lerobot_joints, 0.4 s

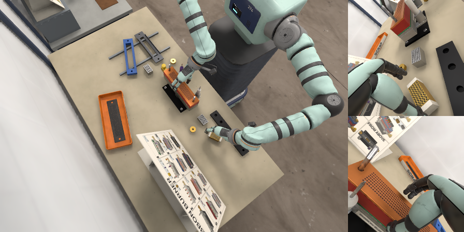R joints 122 15 -104 89 -135 77 -93, 509 120 110, 11 0 -99, 99 4 11, 59, tips 13 4 104, 18 75 105, 3 75 105. L joints 48 91 -51 93 141 -59 -41, 486 396 54, 0 0 -100, -54 84 -1, 79, tips 13 7 104, 18 -84 106, 3 -86 105. Torso joints 223. Base. Camera 780 454 940, -18 -26 -95, -85 53 2
{"right_j1.pos": 122.3, "right_j2.pos": 15.5, "right_j3.pos": -104.1, "right_j4.pos": 88.9, "right_j5.pos": -134.7, "right_j6.pos": 77.2, "right_j7.pos": -93.4, "right_grip.pos": 73, "right_thumb_x.pos": 12.8, "right_thumb_y.pos": 3.7, "right_thumb_z.pos": 104.4, "right_index_x.pos": 17.5, "right_index_y.pos": 75.0, "right_index_z.pos": 105.3, "right_middle_x.pos": 3.5, "right_middle_y.pos": 75.1, "right_middle_z.pos": 105.0, "left_j1.pos": 47.6, "left_j2.pos": 90.5, "left_j3.pos": -51.0, "left_j4.pos": 92.8, "left_j5.pos": 140.6, "left_j6.pos": -59.1, "left_j7.pos": -41.3, "left_grip.pos": 98, "left_thumb_x.pos": 12.5, "left_thumb_y.pos": 6.6, "left_thumb_z.pos": 104.4, "left_index_x.pos": 17.8, "left_index_y.pos": -84.4, "left_index_z.pos": 105.8, "left_middle_x.pos": 3.2, "left_middle_y.pos": -85.7, "left_middle_z.pos": 105.4, "t1.pos": 222.5, "forward.pos": 0.0, "left.pos": 0.0, "turn_left.pos": 0.0}

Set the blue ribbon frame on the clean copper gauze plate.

{"right_j1.pos": 125.4, "right_j2.pos": 18.4, "right_j3.pos": -102.3, "right_j4.pos": 89.6, "right_j5.pos": -130.7, "right_j6.pos": 78.4, "right_j7.pos": -96.8, "right_grip.pos": 82, "right_thumb_x.pos": 12.8, "right_thumb_y.pos": -0.2, "right_thumb_z.pos": 104.4, "right_index_x.pos": 17.5, "right_index_y.pos": 79.0, "right_index_z.pos": 105.3, "right_middle_x.pos": 3.5, "right_middle_y.pos": 79.0, "right_middle_z.pos": 105.0, "left_j1.pos": 47.6, "left_j2.pos": 90.6, "left_j3.pos": -51.0, "left_j4.pos": 92.9, "left_j5.pos": 140.5, "left_j6.pos": -59.1, "left_j7.pos": -41.3, "left_grip.pos": 98, "left_thumb_x.pos": 12.7, "left_thumb_y.pos": 6.8, "left_thumb_z.pos": 105.0, "left_index_x.pos": 17.9, "left_index_y.pos": -85.3, "left_index_z.pos": 106.0, "left_middle_x.pos": 3.2, "left_middle_y.pos": -86.5, "left_middle_z.pos": 105.8, "t1.pos": 222.5, "forward.pos": 0.0, "left.pos": -0.1, "turn_left.pos": 0.0}
